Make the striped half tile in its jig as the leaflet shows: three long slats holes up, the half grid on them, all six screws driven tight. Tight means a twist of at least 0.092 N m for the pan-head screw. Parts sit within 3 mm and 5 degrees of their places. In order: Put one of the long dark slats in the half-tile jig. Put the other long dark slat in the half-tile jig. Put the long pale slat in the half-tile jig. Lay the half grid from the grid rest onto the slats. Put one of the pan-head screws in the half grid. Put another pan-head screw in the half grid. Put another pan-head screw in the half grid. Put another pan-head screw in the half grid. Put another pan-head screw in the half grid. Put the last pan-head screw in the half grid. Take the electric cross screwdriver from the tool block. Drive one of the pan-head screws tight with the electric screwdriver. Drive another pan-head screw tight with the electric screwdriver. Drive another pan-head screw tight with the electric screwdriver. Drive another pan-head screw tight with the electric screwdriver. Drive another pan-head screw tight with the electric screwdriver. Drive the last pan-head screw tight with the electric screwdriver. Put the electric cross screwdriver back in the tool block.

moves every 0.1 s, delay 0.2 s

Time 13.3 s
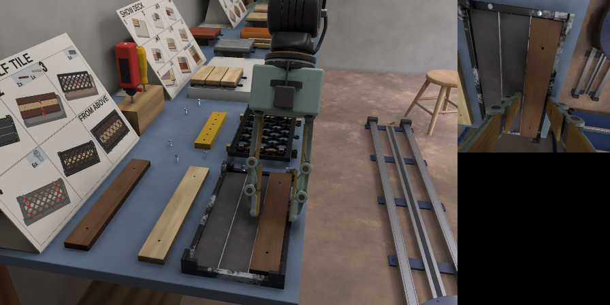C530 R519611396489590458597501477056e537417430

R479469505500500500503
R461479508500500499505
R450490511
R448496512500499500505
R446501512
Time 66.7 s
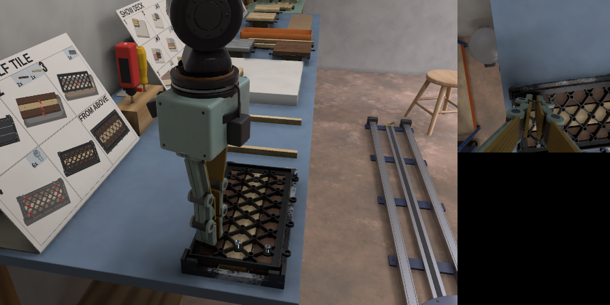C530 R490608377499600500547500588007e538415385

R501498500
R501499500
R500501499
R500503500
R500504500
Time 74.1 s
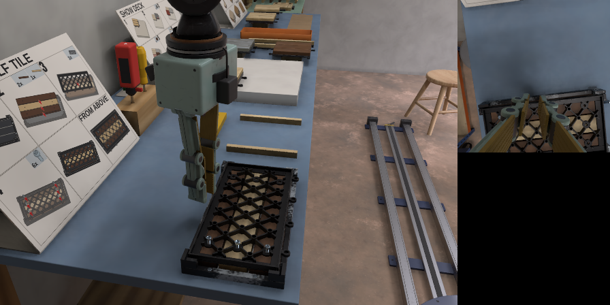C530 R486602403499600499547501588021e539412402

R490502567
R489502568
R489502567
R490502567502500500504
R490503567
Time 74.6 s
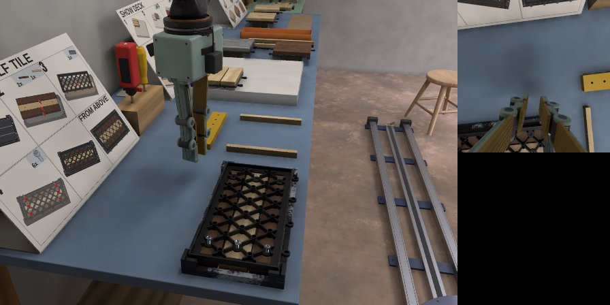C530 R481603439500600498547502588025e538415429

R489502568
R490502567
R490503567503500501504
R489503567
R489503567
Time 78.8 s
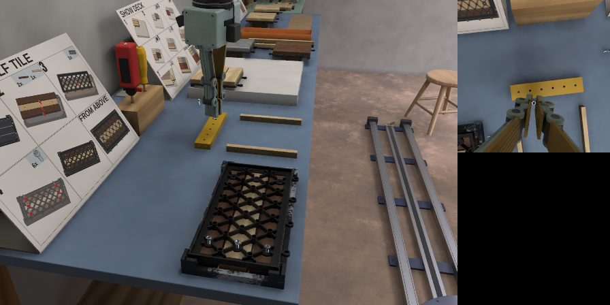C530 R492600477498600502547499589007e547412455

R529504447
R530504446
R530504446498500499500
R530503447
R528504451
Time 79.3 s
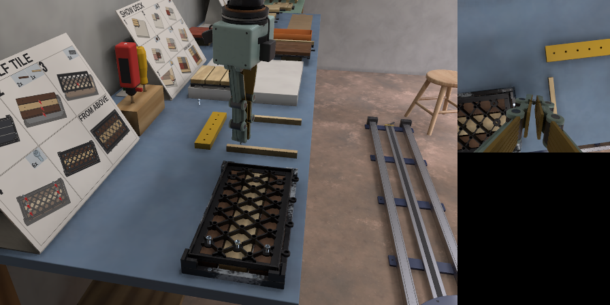C530 R508601447499600502547499589007e547405437

R521506462
R514508475
R508506488
R504504495
R502502498
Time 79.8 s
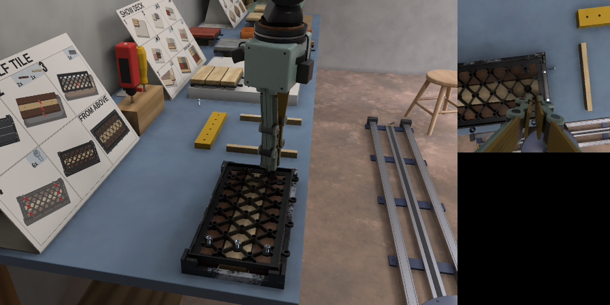C530 R521604424499600502546499589007e546404420

R500501499
hold
hold
R505498497
R510497495499501499500
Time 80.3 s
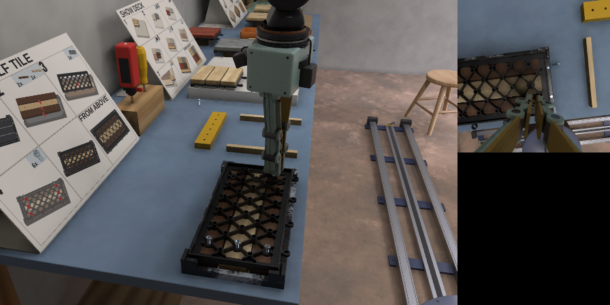C530 R522605422499600501547500588007e545404420

R509500496
R504504498
R501506499
R500506500
R500506500
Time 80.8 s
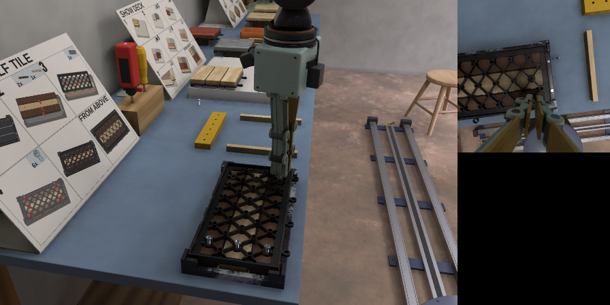C530 R525605421500600500547500588007e545404419

R500505500
R500505500
R499506500
R499507500
hold
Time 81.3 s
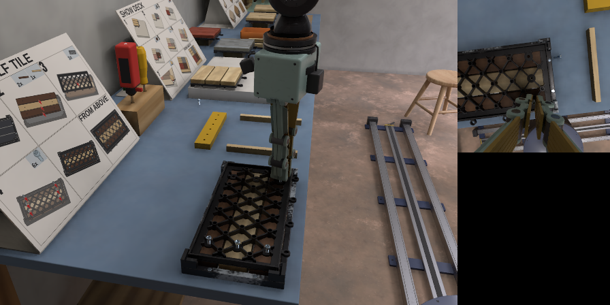C530 R525607421500600500547500588007e544406419

hold
hold
R501501500500500501510
R501499500500500500500
R500498500
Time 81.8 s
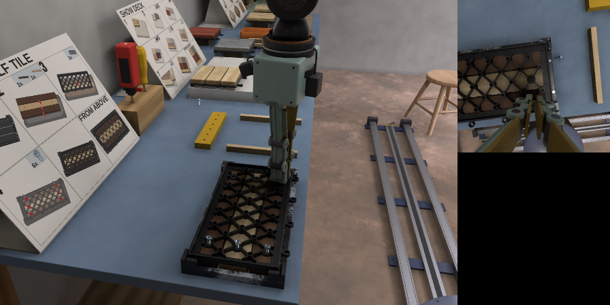C530 R525609421500600500547500588007e543407419

hold
hold
hold
hold
hold
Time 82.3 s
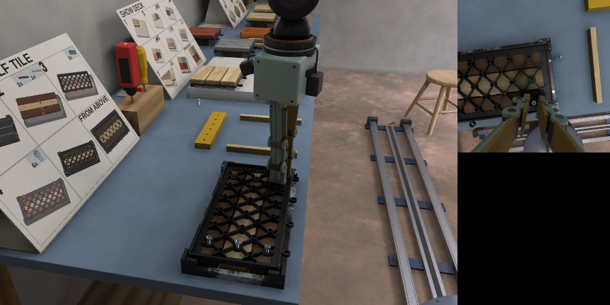C530 R525608421500600500547500588017e543407419

R498487505
R495476513500500500503
R487482532500500500503
R479497550500500499503
R475504560500500499500
R476502561
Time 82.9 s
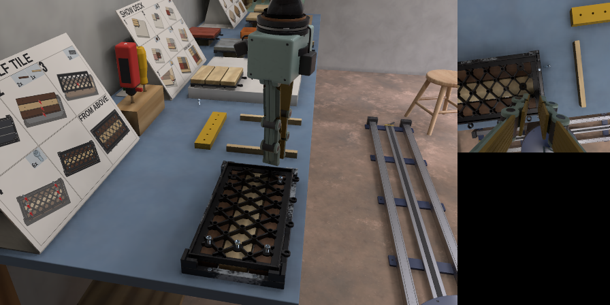C530 R521602431500600500547500588022e548402424

R475503561
R474504562502500501504
R475502561
R476503561
R475503562
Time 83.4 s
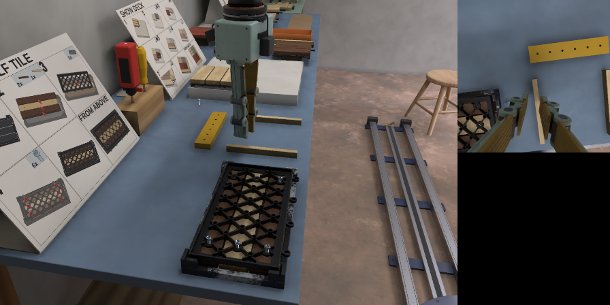C530 R508603464501600498547501588026e548408449

R475503562502500501505
R475503561
R475504561
R474504561
R474504561503500502504
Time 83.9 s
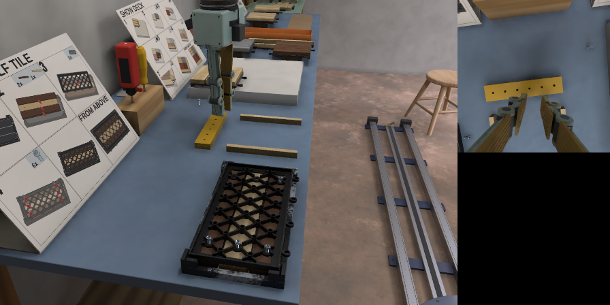C530 R495604498502600498547501588031e549418469

R475503561
R476503558
R481507545
R487509529
R493507515
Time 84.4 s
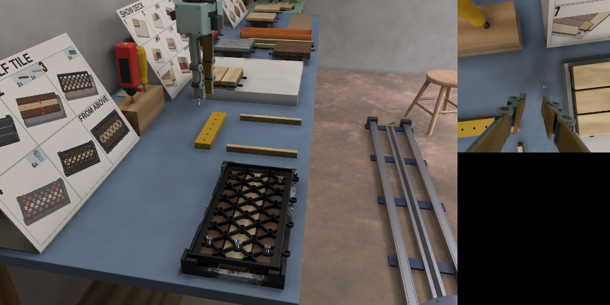C530 R482606530501600498547501588035e548433486

R496504507
R498501503502500501500
hold
hold
hold
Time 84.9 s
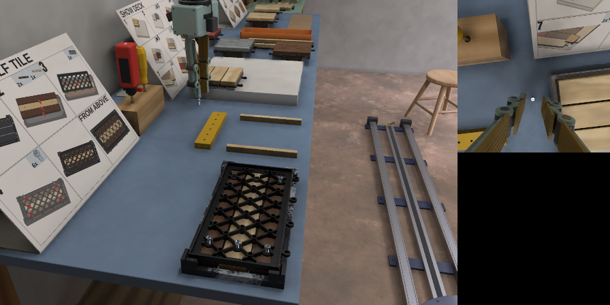C530 R479608537501600499547500588035e548440491

R500506499500500501487
R499512498500500501485
R499513499
R499510499
hold
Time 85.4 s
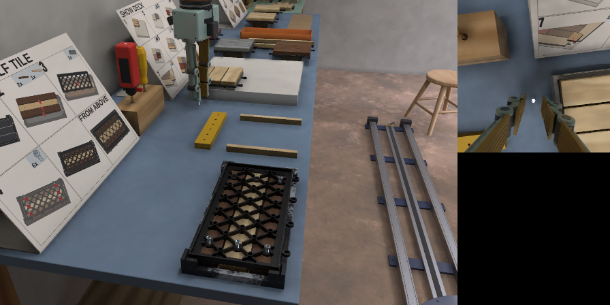C530 R479612536500600500547500588029e547441491

R500502500
hold
R500500500500500500480
hold
hold
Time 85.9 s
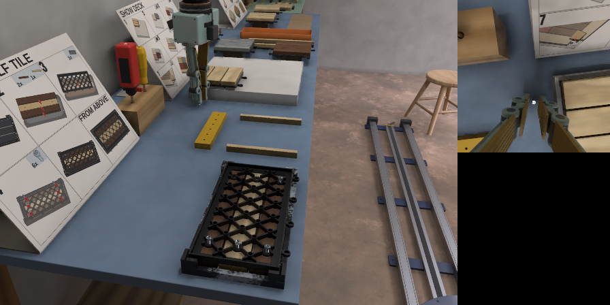C530 R479613536499600500547500588020e546442491

hold
hold
hold
R500485499
R502470495
R507462480
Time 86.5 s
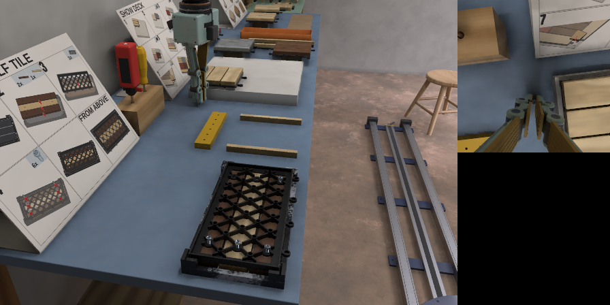C530 R479613536499600500547500588007e546443491

R511467463
R515480449
R517494441
R517504438
R518504438
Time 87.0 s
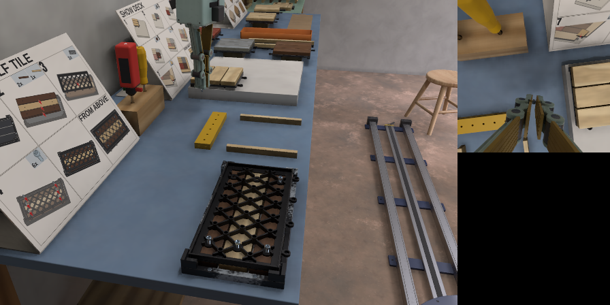C530 R483597521498600501547500588007e551424480

R519503438
R518503438
R518503438
R517503439
R518504438
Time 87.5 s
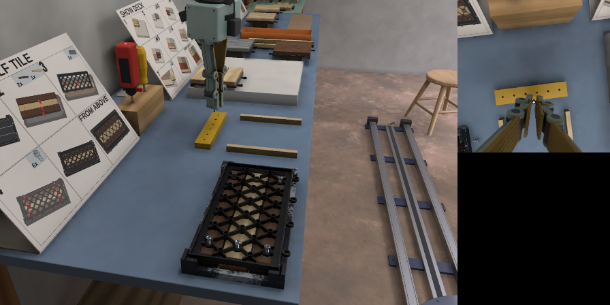C530 R493599487498600502547499588007e549413462

R519504438
R518503438
R518503438
R518504439
R517504442
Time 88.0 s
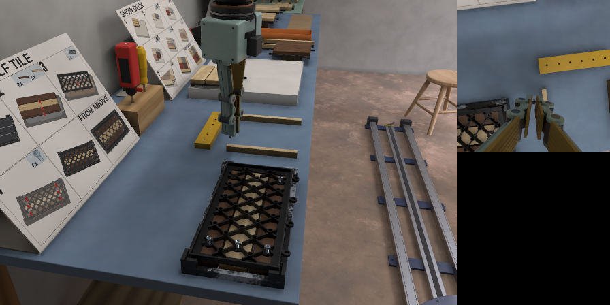C530 R502601453498600502547499588007e547407441

R513505455
R509507470
R505506484
R502504492
hold
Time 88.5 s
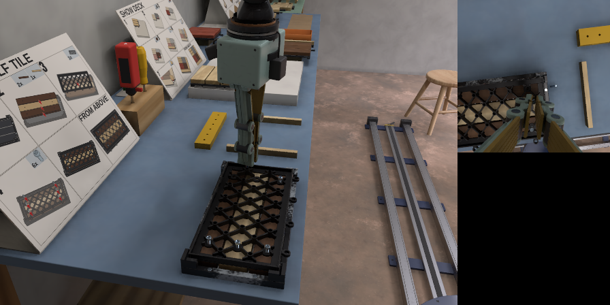C530 R509603427499600502547499588007e544406422

hold
hold
R505500498
R510500497
R509502497
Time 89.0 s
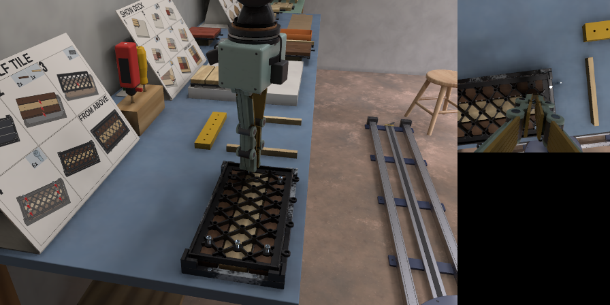C530 R510604425500600500547500588007e544406421

R504504498
R501506499
R500505500500500499500
R500506501
R500506500
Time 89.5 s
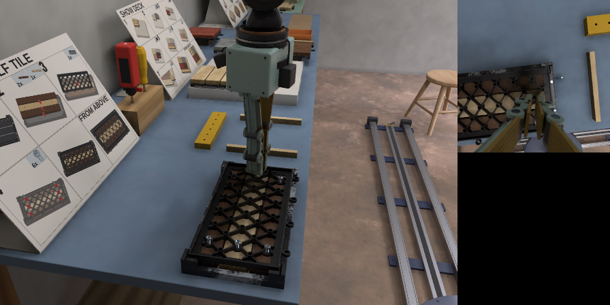C530 R513606423500600500547500588007e543407420

R500506500
R500507500
hold
hold
R500503500
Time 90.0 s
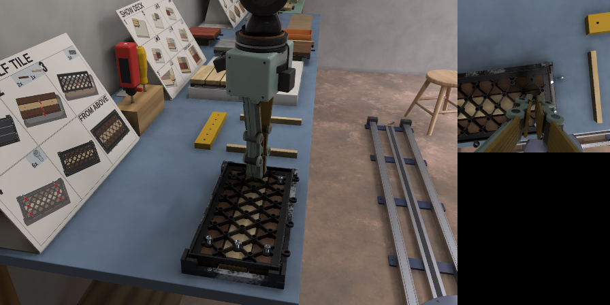C530 R513607424500600500547500588007e542408420

R500499500
R501498500
hold
R501502500
R500504500
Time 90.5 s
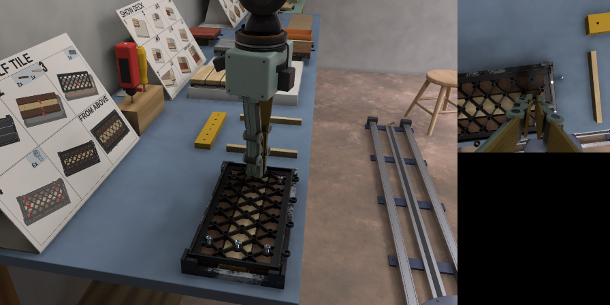C530 R513607423500600500547500588007e543408421

R500505500
R500504500
R500503500
hold
hold
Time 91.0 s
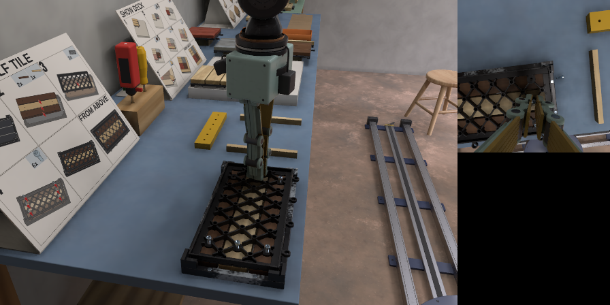C530 R513609424500600500547500588007e541409421

R500500500500500500510
R500499500500500500509
hold
hold
hold
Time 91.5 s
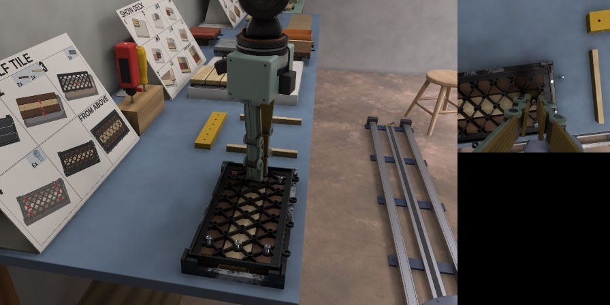C530 R514608424500600500547500588018e542409421

hold
hold
R499490502500503500500
R499482504500506500504
R498486508500513500500
R495497513500521499507
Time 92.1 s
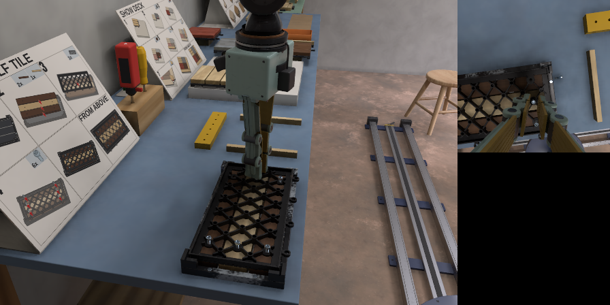C530 R513606424499600500550500587017e543408421

R494501516500526499500
R495500517500527500503
R494500517500527501500
R494501518500527500503
R495500518500527500500
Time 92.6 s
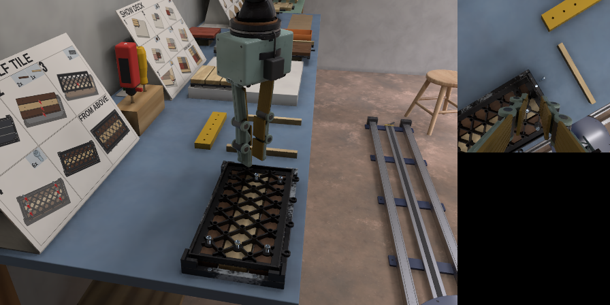C530 R511603432500600500582500558027e545406426

R495501517501527500503
R494502517501527500500
R494505516501526500500
R496514512500518500500
R498522506500510501500
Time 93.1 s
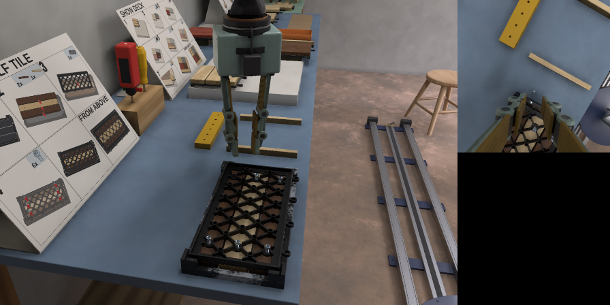C530 R508604441500600500600500508033e545407433

R499517503501504501500
hold
hold
hold
hold
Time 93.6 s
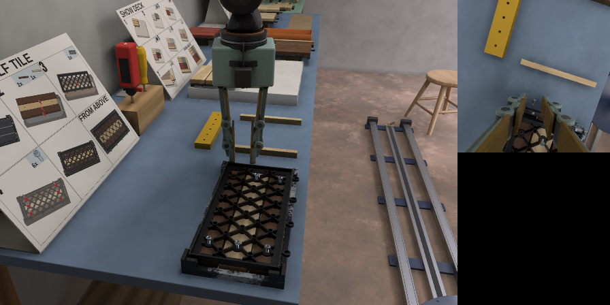C530 R507611444500600500600500494033e541413437

hold
R500506500500500500485
R500512500
R500514500
R500511500
R500506500
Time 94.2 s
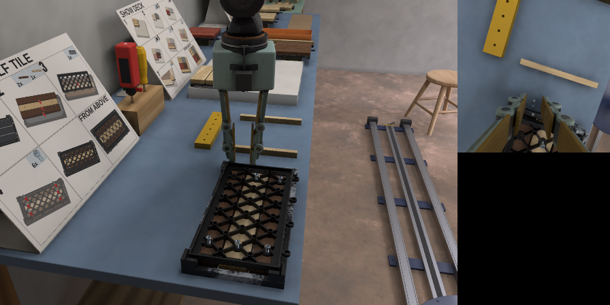C530 R507613444500600500600500494028e540415437

hold
hold
R500500500500500500482
hold
hold
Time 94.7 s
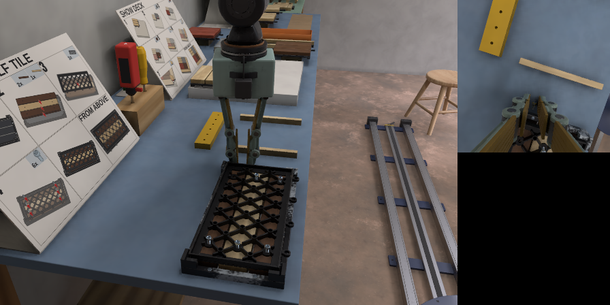C530 R507616444500600500600500494018e538418437

hold
hold
hold
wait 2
R500489500
R499478501
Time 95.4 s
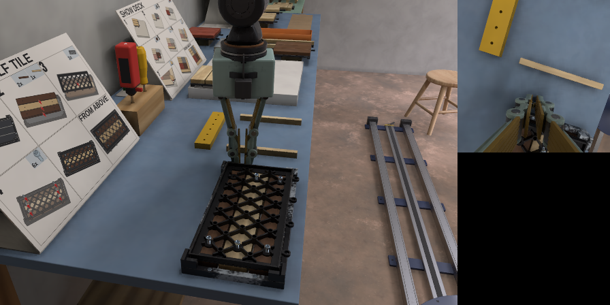C530 R507616444500600500600500494008e538418437

R492474505
R483480510
R475494514
R472509516
R480521511
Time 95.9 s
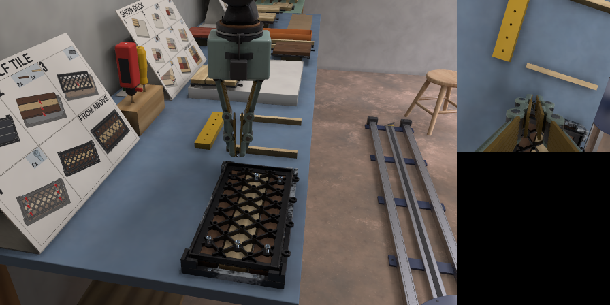C530 R503607446500600500600500494008e543411437

R493523504
R500518500
R501512500
R501505500
R500502500500500500510
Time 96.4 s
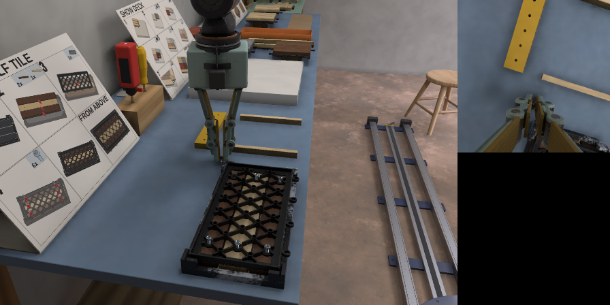C530 R495615451501600500600499494008e537420441

hold
hold
hold
hold
hold
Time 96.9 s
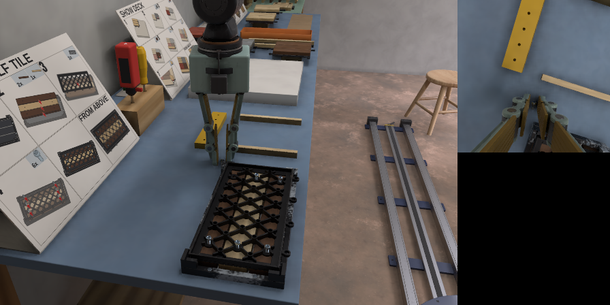C530 R496616451500600500600500494018e536421441

R500489500498500500500
R500479501494500500503
R501483503490500500500
R500496504487500500500
R499501503486500501500
R500499503484500501500
